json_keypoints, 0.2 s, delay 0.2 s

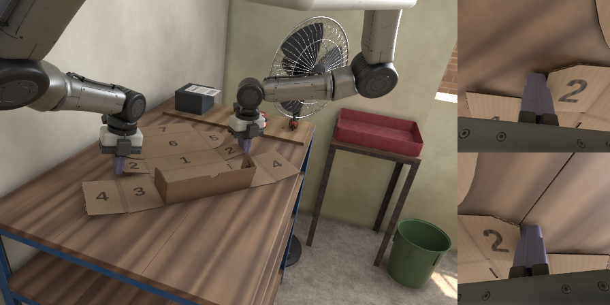R 299 -200 857, 0 0 -100, -28 -96 0, 0. L 405 154 859, 5 16 -99, -28 -95 -17, 0. Base. Camera -322 477 1329, 63 -62 -47, -67 -74 8
{"right": {"points": [299.2, -199.2, 977.1, 301.9, -190.0, 857.0, 296.3, -209.2, 857.1]}, "left": {"points": [398.8, 134.0, 977.4, 402.0, 144.4, 857.5, 407.5, 163.3, 860.9]}, "base": [0.0, 0.0, 0.000]}

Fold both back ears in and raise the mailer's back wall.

{"right": {"points": [303.2, -182.2, 1001.6, 306.0, -172.7, 881.6, 300.3, -191.9, 881.6]}, "left": {"points": [398.3, 135.1, 977.4, 401.4, 145.4, 857.4, 406.9, 164.3, 860.9]}, "base": [-0.1, 0.2, 0.000]}
